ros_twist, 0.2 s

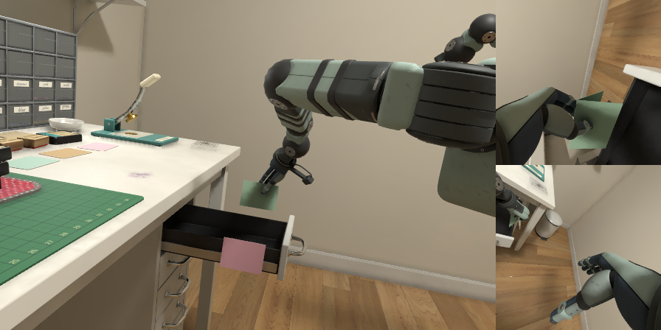R 439 -271 928, 0 0 -100, 100 0 0, 81, tips 13 -10 103, 18 89 104, 3 90 105, -11 90 102. L 649 33 663, 37 35 -86, -67 74 1, 12, tips 13 -26 105, 18 -52 106, 3 -49 105, -10 -44 102. Camera -183 707 954, 79 -57 -21, -56 -82 12

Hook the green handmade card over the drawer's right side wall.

right_twist: {linear: {x: 0.000, y: 0.000, z: 0.000}, angular: {x: 0.00, y: 0.00, z: 0.00}}
right_gripper: {position: 0.081}
right_thumb: {thumb_x: 0.000, thumb_y: 0.000, thumb_z: 0.000}
right_index: {index_x: 0.000, index_y: 0.000, index_z: 0.000}
right_middle: {middle_x: 0.000, middle_y: 0.000, middle_z: 0.000}
right_ring: {ring_x: 0.000, ring_y: 0.000, ring_z: 0.000}
left_twist: {linear: {x: -0.014, y: -0.001, z: -0.056}, angular: {x: 0.03, y: 0.07, z: -0.09}}
left_gripper: {position: 0.000}
left_thumb: {thumb_x: 0.000, thumb_y: 0.000, thumb_z: 0.000}
left_index: {index_x: 0.000, index_y: 0.000, index_z: 0.000}
left_middle: {middle_x: 0.000, middle_y: 0.000, middle_z: 0.000}
left_ring: {ring_x: 0.000, ring_y: 0.000, ring_z: 0.000}
